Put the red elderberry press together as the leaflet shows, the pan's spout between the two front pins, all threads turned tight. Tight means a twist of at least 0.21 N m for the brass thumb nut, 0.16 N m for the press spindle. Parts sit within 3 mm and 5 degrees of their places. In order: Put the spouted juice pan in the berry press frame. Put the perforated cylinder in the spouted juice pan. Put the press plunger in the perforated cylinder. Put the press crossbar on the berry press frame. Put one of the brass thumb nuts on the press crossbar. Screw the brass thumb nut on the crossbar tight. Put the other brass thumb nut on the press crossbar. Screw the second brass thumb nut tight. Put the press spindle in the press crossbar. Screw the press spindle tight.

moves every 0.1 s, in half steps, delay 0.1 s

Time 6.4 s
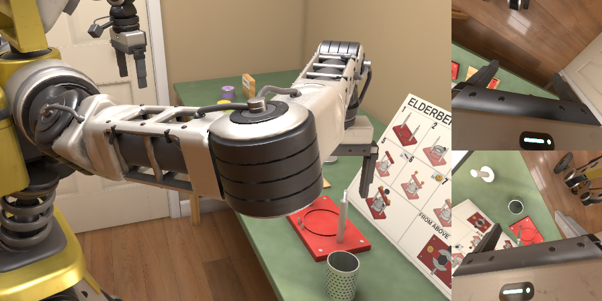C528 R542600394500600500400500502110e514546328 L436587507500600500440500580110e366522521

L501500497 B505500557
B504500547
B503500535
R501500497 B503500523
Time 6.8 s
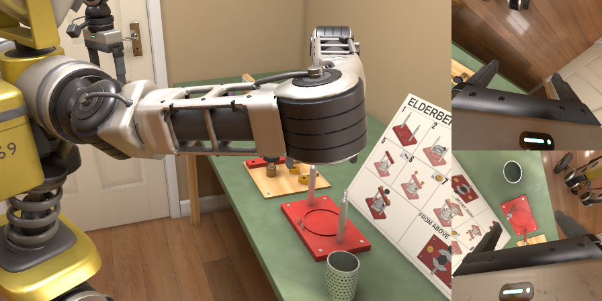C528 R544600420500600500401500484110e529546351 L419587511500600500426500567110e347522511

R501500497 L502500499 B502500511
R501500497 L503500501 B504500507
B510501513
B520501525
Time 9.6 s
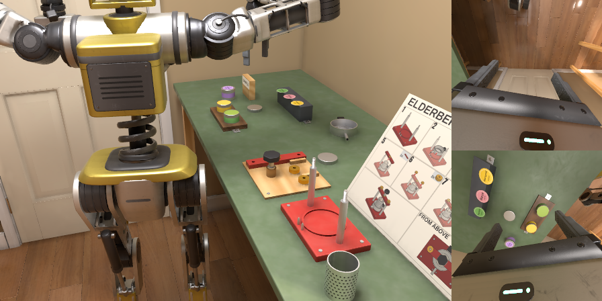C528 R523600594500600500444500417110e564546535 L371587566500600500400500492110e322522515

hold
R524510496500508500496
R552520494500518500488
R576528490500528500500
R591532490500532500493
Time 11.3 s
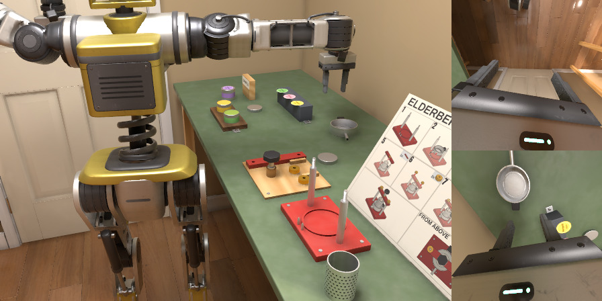C528 R592628586499600500401499489053e569561519 L371587566500600500400500492110e322522515

R525568498501524497500e495502530
R511556500500516500500e496510521 Le500504500
R503534501500508500500
R500518500
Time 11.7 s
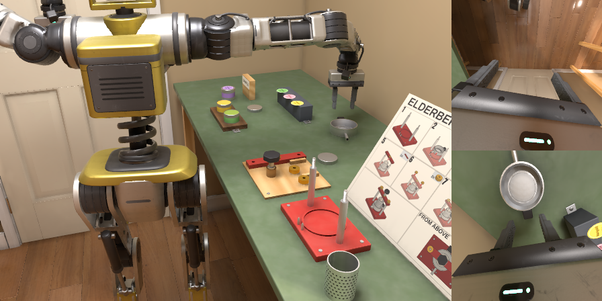C528 R599642586500600500400500507050e568561526 L371587566500600500400500492110e322523515

hold
R499502498
hold
R500500500
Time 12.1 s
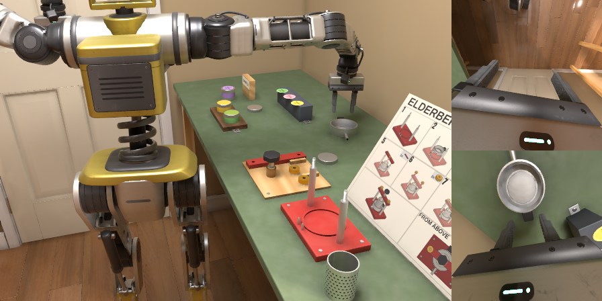C528 R599644586500600500400500508050e568562527 L371587566500600500400500492110e322523515

hold
hold
R499512503
R495526504500498500500
R495536504500496500500
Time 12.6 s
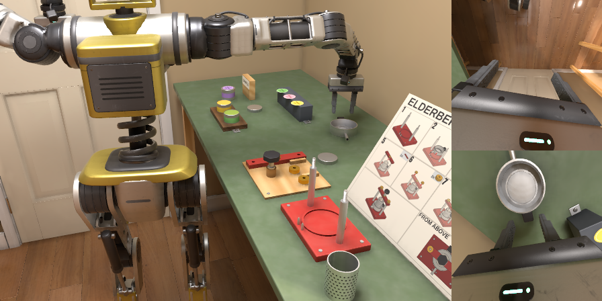C528 R599646586500600500400500508050e568562527 L371587566500600500400500492110e322523515

R497538503
R499534503
R501528502
R500516500
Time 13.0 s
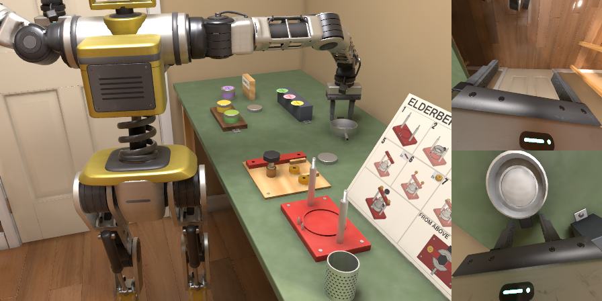C528 R598654587500600500400500506050e566564532 L371587566500600500400500492110e322523515

R500508500
hold
hold
hold
R500500500501500502460
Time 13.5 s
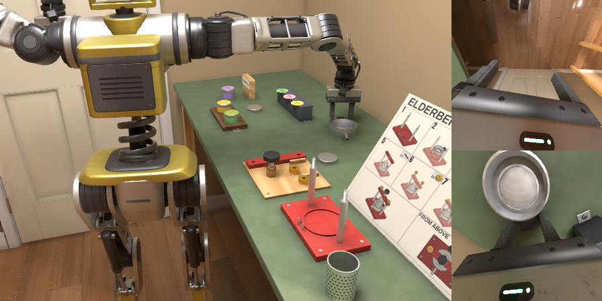C528 R598655587500600500400500506050e566564533 L371587566500600500400500492110e322523515

R500500500501500502460
R500500500500500500460
R498500501500500500490
R500500500500500500490
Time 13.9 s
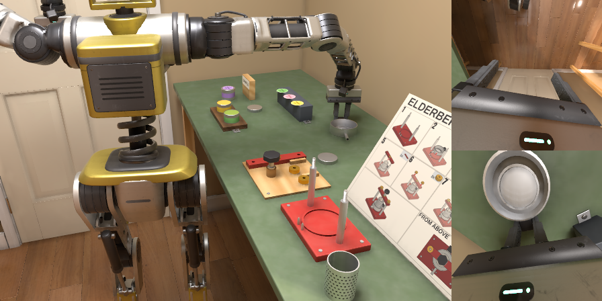C528 R598655587500600500400500506023e566564533 L371587566500600500400500492110e322523515

R500500500500500500490
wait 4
R500474500
R500446500
R498418501
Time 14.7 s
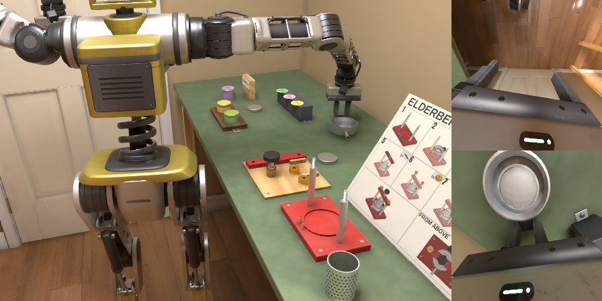C528 R598652587500600500400500506023e566564532 L372587566500600500400500492110e322523515

R496406500
R483406505500498500500
R465416510
R442434518500498500500
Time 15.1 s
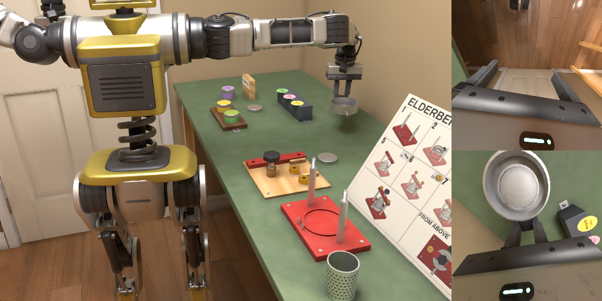C528 R595633588500600501400500505023e568561523 L371587566500600500400500492110e322523515

R423450524500498500500
R408462530498496501500
R401470533498496501500
R398478532500496500500
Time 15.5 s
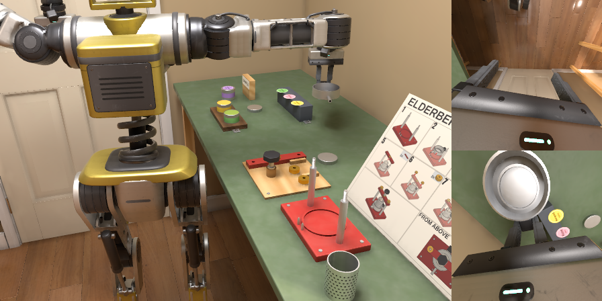C528 R579623593500600500400500503023e569561521 L371587566500600500400500492110e322523515

R398480530
R397480533499496503500
R397480533499496503500
R398482532500496500500
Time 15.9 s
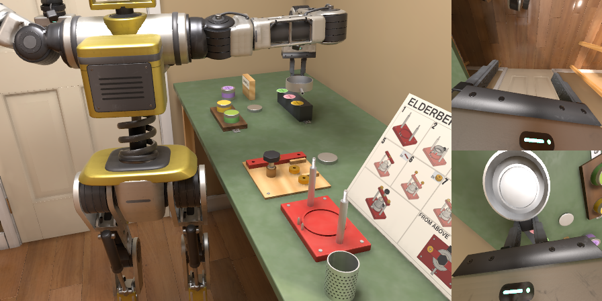C528 R557618599500600500400500501023e568559527 L371587566500600500400500492110e322523515

R398482532500496500500
R398482532498496501500e477480559
R397480533498496501500e472478564
R397480533500496500500e467480566
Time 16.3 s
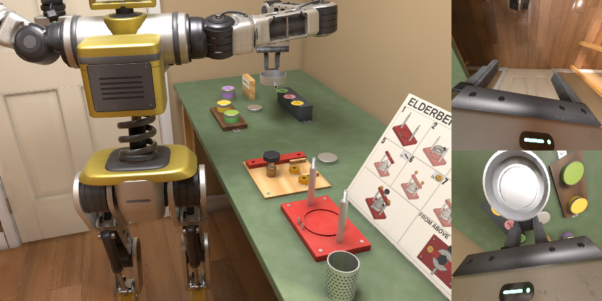C528 R535615606500600500400500498023e564556538 L371587566500600500400500492110e322522515

R396482531501496502500e462482566
R398482532501496502500e459482563
R398482532500496500500e450480567
R400482531500496500500
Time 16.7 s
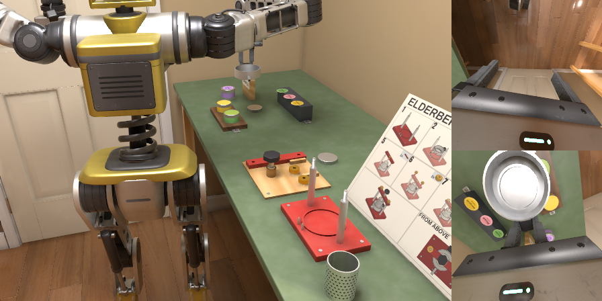C528 R513611613500600501400500495023e556552552 L371587566500600500400500492110e322522515

R408482530
R425486523500498500500
R444490517500498500500
R465494510
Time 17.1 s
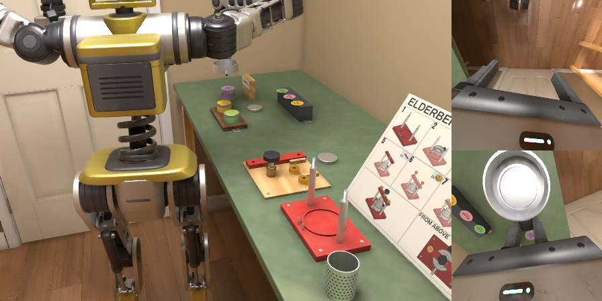C528 R494608618500600501400500493023e545549564 L371587566500600500400500492110e322522515

R484496504
R496498502
hold
hold
B499500497
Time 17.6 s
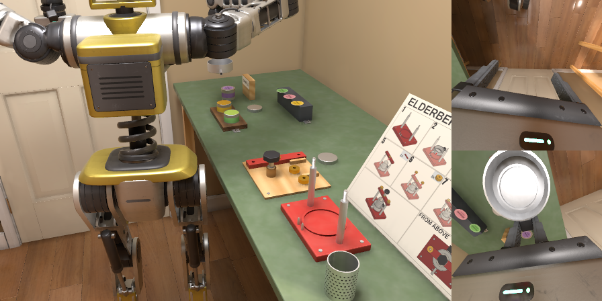C528 R491607619500600501400500493023e541549567 L371587566500600500400500492110e322522515

B497500489
B494500476
R504498498 B491500463
L502500499 B489501452
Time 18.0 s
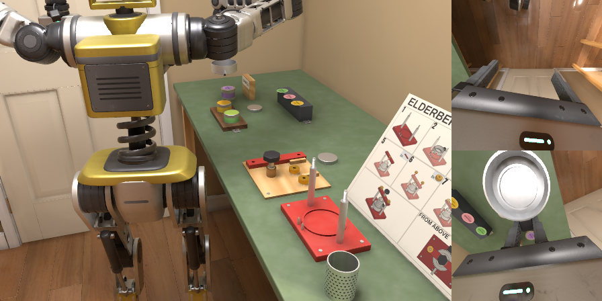C528 R497607615500600501400500498023e544549562 L375587568500600500400500497110e322522518

L503500501 B486501442
B484501434
R501498497 B483501428
R501498497498500501500 B482501424
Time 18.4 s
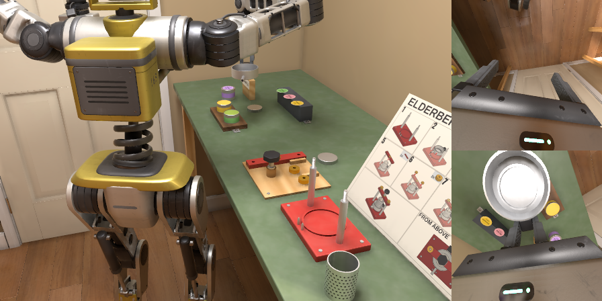C528 R518607597500600501401500516023e554549539 L390587572500600500401500515110e328522531

B482501422
R499500498 B482501423
B482502425
B483501430
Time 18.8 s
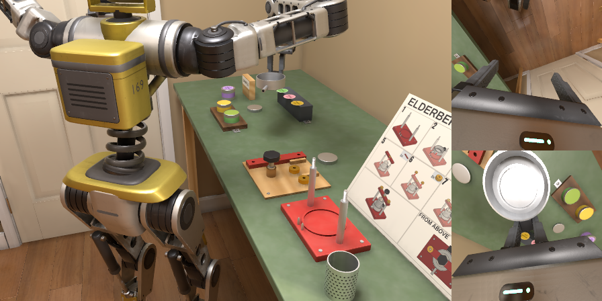C528 R540608568500600500407500538023e561549504 L409587574500600500407500537110e340522548

R498498501 B485501437
B487501446
B490501456
B493500467
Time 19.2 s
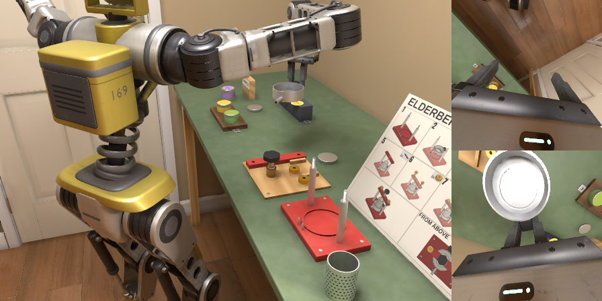C528 R552608543500600501416500554023e561549474 L424587572500600500415500553110e352522560

R499498503 L498500501 B496500480
B498500491
R497498503 B500500492
L498500501 B500500482
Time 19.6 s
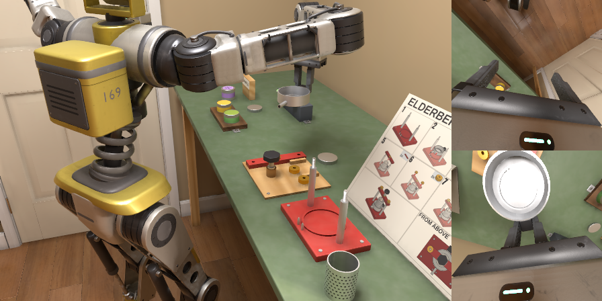C528 R554607536500600500419500558023e560549464 L428587571500600500418500557110e357522564

R502500499 B500500468
R503500497 B500500455
L502500499 B500500445
R501500497 L502500499 B499500436
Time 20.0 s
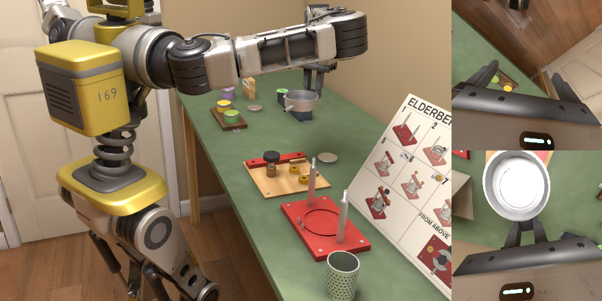C528 R561607523500600500425500567023e559549453 L439587572500600500425500566110e365522570

B499500429
B500500424
B500500423
R500498500 B500500423
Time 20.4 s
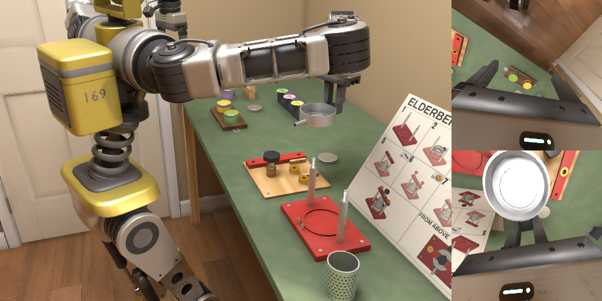C528 R569608495500600500441500581023e552549428 L460587568500600500440500580110e387522582

L500500500 B500500425
B500500430
B500500437
B500500446
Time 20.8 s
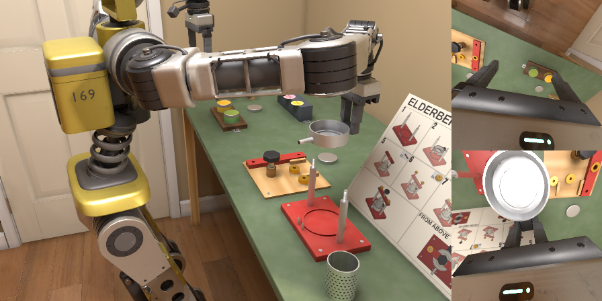C528 R571607465500600500460500592023e540549403 L481587560500600500459500591110e413522590

B500500456
R499500503 L498500501 B500500468
B500500481
R499498503
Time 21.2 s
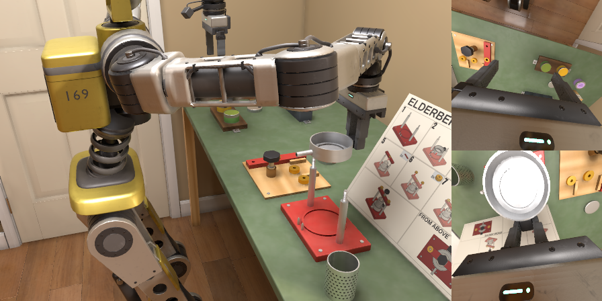C528 R569608448500600500472500596023e529549388 L492587554500600500471500596110e431522591

R499498503 L498500501
L498500501
hold
hold
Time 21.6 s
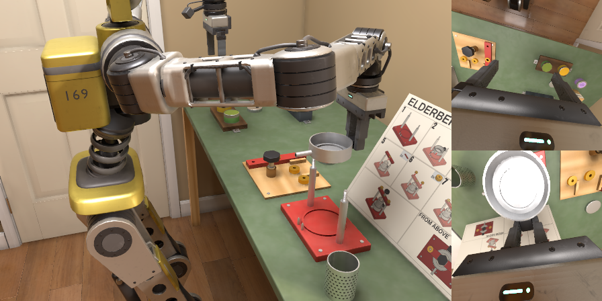C528 R569607449500600500472500596023e529549389 L491587554500600500471500596110e430522592

R500524496
R498552490
R497578488
R498590490
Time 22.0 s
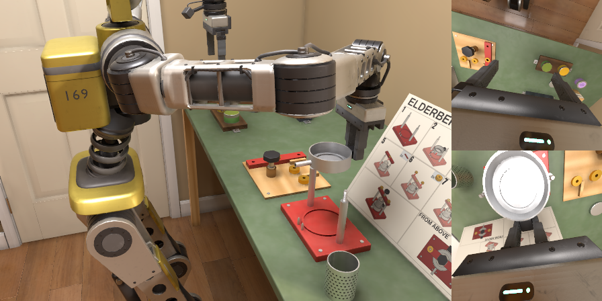C528 R569615447500600500472500596023e529551388 L491587554500600500471500596110e430522592

R499598492e503534503
R500596494
R499578498
R500558500
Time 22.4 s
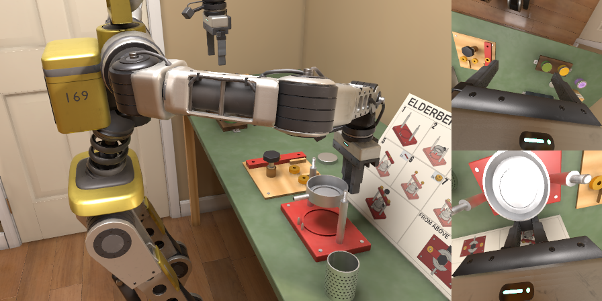C528 R569635446500600500472500596023e530559388 L491587554500600500471500596110e430523591

R500534500
R500514500
hold
hold
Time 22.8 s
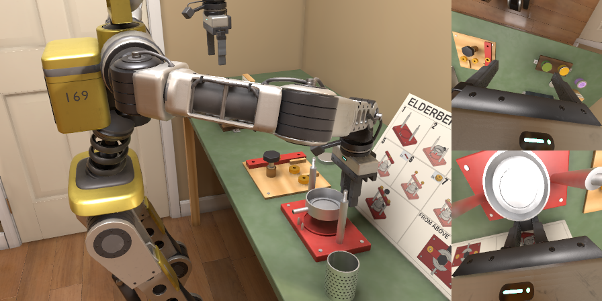C528 R569642446500600500472500596023e530563389 L491587554500600500471500596110e430523591

hold
R500500500
hold
hold
R498498501
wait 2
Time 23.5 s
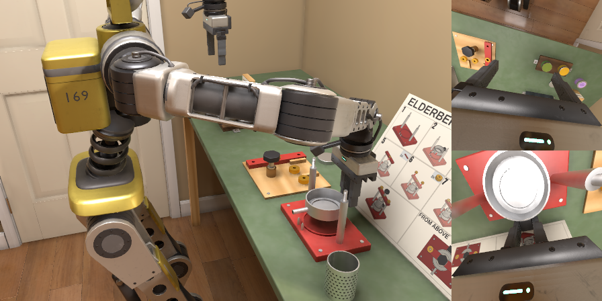C528 R569642446500600500472500596023e530563390 L491587554500600500471500596110e430523591

R501504497
R501510497
R498516496499502503500
R498520496
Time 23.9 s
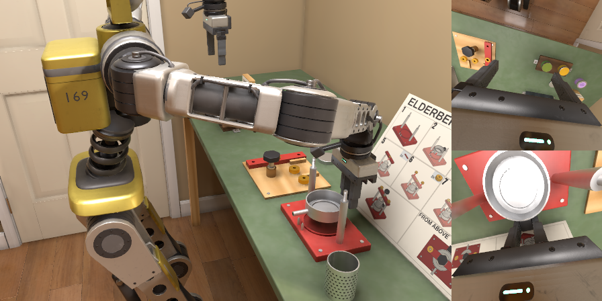C528 R569644446500600500472500596023e530564390 L491587554500600500471500596110e430523591

R499522498
R501522497
R500520500
R500516500
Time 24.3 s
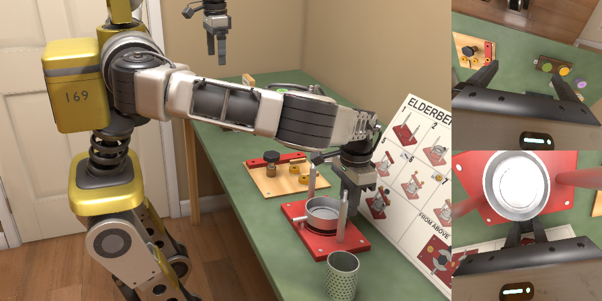C528 R569649445499600500473500596023e531566390 L491587554500600500471500596110e430523591

R500510500
R500506500
hold
R500500500
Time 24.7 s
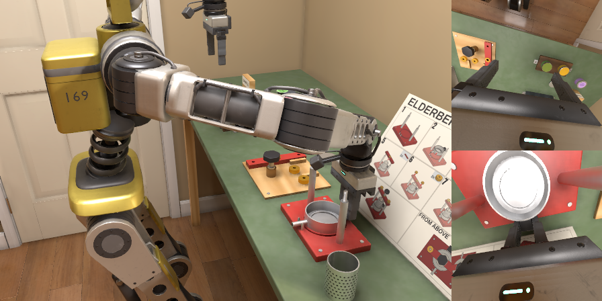C528 R569651445499600500472500596023e531568391 L491587554500600500471500596110e430523591

hold
hold
R499502498500500500522
hold
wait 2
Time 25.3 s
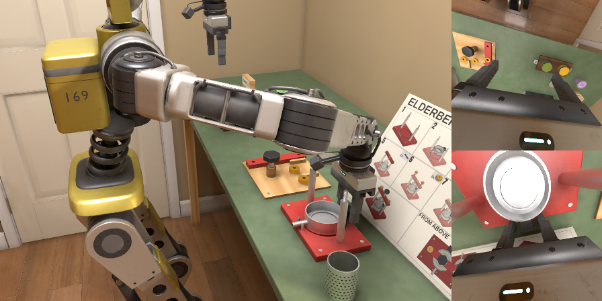C528 R569651445499600500472500596045e531568391 L491587554500600500471500596110e430523591

R498486501
R499462503500502500500e501476497
R500436500499506498503
R500416496499512498500
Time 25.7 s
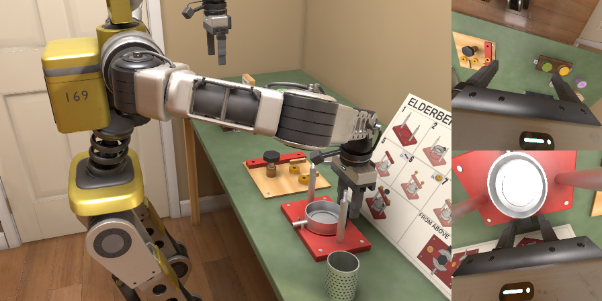C528 R569644445500600500474500597048e530563390 L491587554500600500471500596110e430523591

R497406488500518500505
R494402481501522502500
R491406469499526503505
R486412456498528501500e472462460
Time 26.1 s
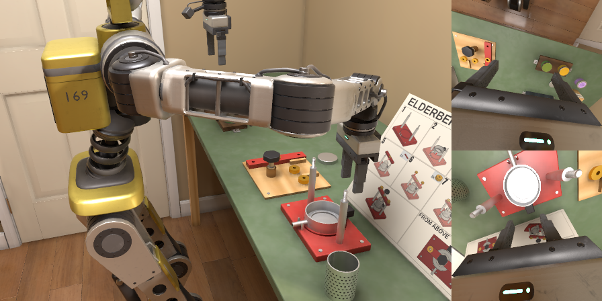C528 R568626442500600500487500599058e528558385 L491587554500600500471500596110e430523591

R482426441500530500505
R476442423500530500500
R473462414500530500505
R472478408500528500500
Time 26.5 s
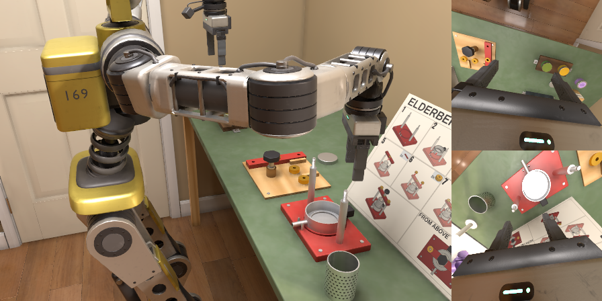C528 R563610426500600500512500599068e517552370 L491587554500600500471500596110e430522592

R471496404498528501505
R470512402499528503500
R470530408500530500505
R474548418500530500500
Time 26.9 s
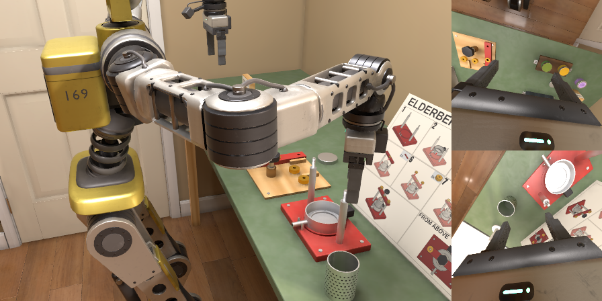C528 R558611408500600500530500595078e506555361 L491587554500600500471500596110e430522592

R478562433498528501504
R485576448498526501500
R490576465500524500500
R493564479500520500500
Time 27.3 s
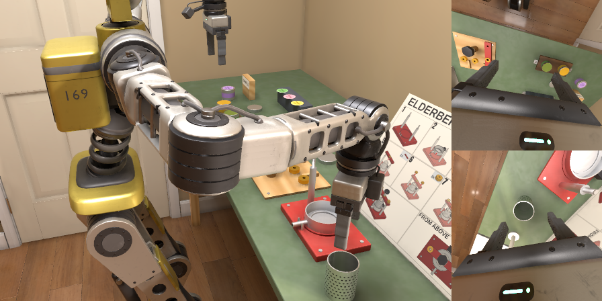C528 R553625394499600499549501587082e496559354 L491587554500600500471500596110e430522592

R496542491500512500500
R499522498500506500500
R500508500500502500503
hold
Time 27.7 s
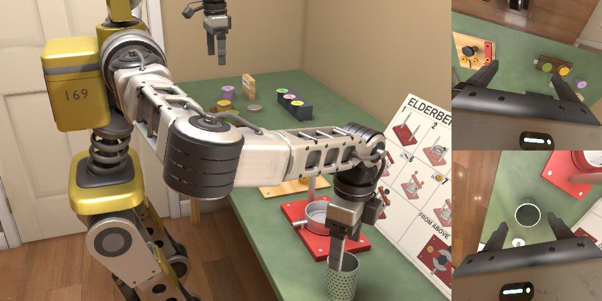C528 R553633393499600500556501583082e495561354 L491587554500600500471500596110e430522592

R500500500
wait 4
R501512502
R501524502499500498500
R501536502
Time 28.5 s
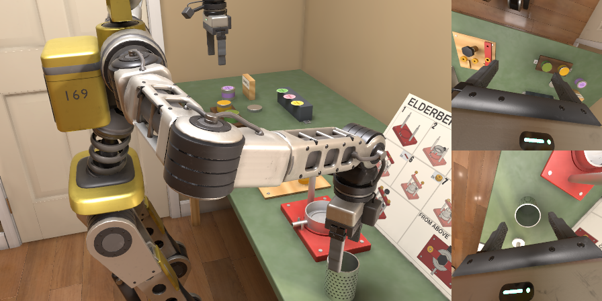C528 R553634393499600500556501583085e495561354 L491587554500600500471500596110e430522592

R502538504502500499500
R501534502
R500526500
R500516500
